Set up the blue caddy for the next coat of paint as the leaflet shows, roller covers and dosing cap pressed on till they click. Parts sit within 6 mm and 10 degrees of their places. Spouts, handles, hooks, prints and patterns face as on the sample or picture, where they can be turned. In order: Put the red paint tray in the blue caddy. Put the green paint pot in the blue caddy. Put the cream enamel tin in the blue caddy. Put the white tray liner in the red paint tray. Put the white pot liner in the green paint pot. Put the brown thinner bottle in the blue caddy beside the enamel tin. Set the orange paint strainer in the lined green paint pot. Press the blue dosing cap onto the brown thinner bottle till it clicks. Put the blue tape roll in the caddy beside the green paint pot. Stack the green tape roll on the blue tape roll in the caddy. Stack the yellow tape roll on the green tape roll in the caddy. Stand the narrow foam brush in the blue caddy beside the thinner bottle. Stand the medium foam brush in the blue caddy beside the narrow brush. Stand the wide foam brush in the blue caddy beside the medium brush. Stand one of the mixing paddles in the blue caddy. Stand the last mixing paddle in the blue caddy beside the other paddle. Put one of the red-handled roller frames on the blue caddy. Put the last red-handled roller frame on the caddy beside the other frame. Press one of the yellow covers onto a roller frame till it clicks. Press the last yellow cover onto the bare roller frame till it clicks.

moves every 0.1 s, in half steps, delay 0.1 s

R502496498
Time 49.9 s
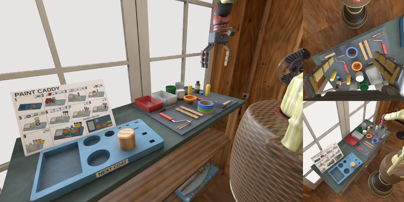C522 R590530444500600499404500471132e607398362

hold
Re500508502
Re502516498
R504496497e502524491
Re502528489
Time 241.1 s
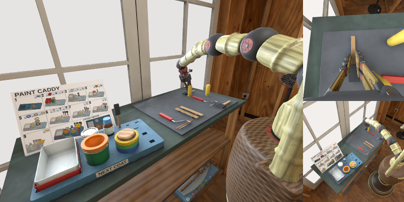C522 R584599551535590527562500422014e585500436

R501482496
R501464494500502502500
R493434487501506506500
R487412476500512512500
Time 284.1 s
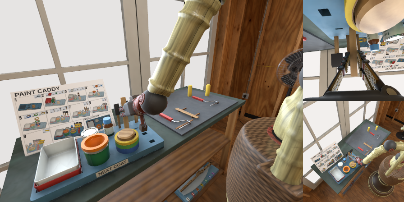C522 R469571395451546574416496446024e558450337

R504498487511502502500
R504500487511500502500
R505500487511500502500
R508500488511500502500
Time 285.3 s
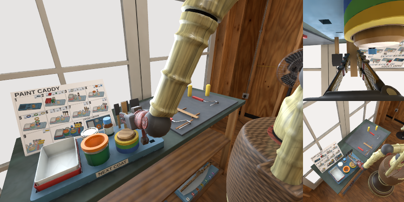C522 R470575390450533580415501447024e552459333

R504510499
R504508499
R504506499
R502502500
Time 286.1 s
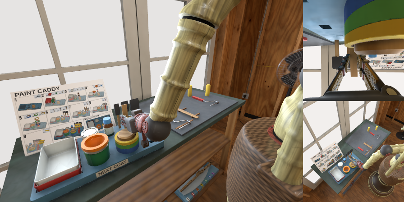C522 R470578390450534580415501447024e551461333

hold
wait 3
R504496497500500500510
hold
hold
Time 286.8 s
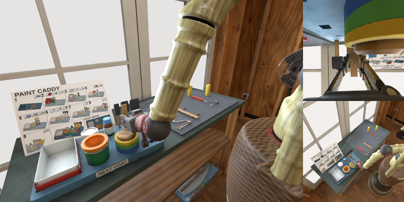C522 R470578390450534580416501446024e551460333

R502496500
hold
hold
hold
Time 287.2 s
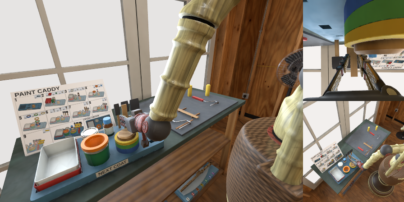C522 R470578390450534580416501446034e551460333

hold
hold
hold
hold
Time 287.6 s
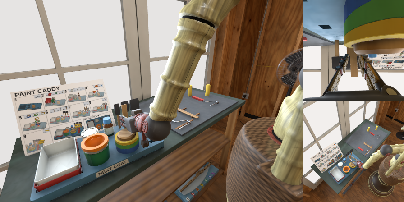C522 R470578390450534580416501446034e551460333

hold
hold
hold
hold
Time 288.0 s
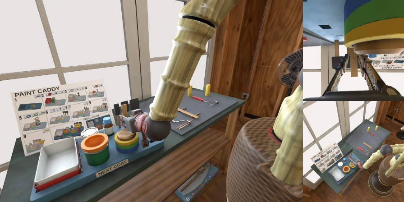C522 R470578390450534580416501446034e551460333

hold
hold
hold
R511494485
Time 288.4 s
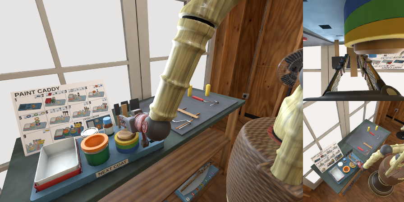C522 R470578390450534580416501446034e551460333

R520490476
R531488469498500498500
R539486480493500495500
R549494509484498489500
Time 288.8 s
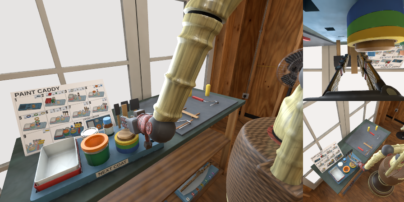C522 R475577385450536579416501446034e555457330

R557504540476498482500
R565510560469498480500
R570512564467500476500
R572512565466500474500
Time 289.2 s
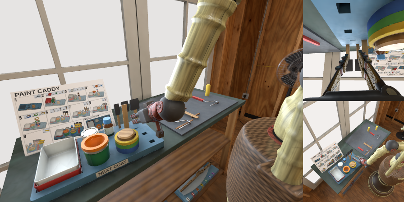C522 R487579395455557569417502445034e566447339

R572512565468502474500
R575514567472504471500
R575512567474506471500
R575512567477508468500
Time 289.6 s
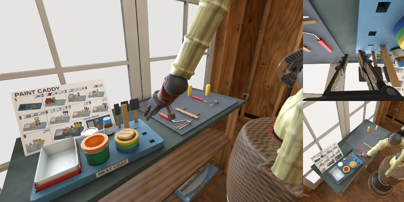C522 R502582408469577556417506445034e571438349

R572512565477508466500
R569514560477506468500
R562512555476504472500
R556510544477502478500
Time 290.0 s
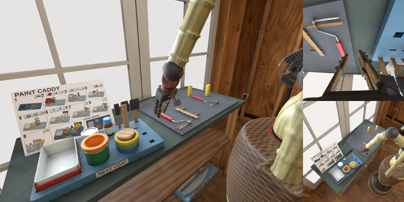C522 R515585420488590542417514446034e566431363

R546506536477500486500
R540506529478498490500
R536504527480496492500
R536506529478496492500
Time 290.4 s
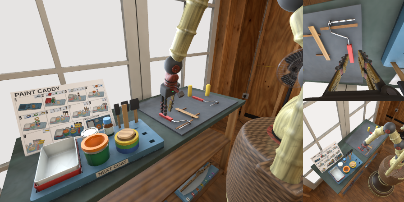C522 R523587427495596527418512443034e565428373

R536506529476498493500
R539506533474498493500
R549506539469496490500
R559508549467496486500
